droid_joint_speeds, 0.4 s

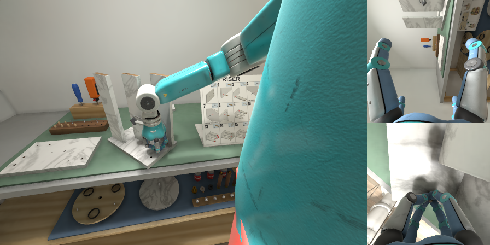R joints 37 57 -62 90 -120 71 -8, 424 -381 41, 2 -8 -100, -64 -76 5, 0, tips 0 -4 121, 7 0 122, 0 10 123, -6 0 121. L joints 2 24 -43 90 1 17 63, 417 69 112, 70 -72 2, -49 -50 -71, 126, tips 0 86 115, 86 0 115, 0 -86 115, -86 0 115. Torso joints 620. Base. Head -59 30. Camera 123 -77 400, 44 -74 -50, -86 -51 0

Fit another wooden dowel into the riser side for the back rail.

[0.00, 0.00, 0.00, 0.00, 0.00, 0.01, 0.00, 0.95, 0.000, -0.075, 0.057, 0.104, 0.000, 0.100, 0.000, 0.111, 0.102, -0.100, 0.000, 0.092, 0.00, 0.00, 0.00, 0.00, 0.00, 0.00, 0.00, 0.00, 0.000, 0.000, 0.000, 0.000, 0.000, 0.000, 0.000, 0.000, 0.000, 0.000, 0.000, 0.000, 0.000, 0.000, 0.000, 0.000, 0.00, 0.00]
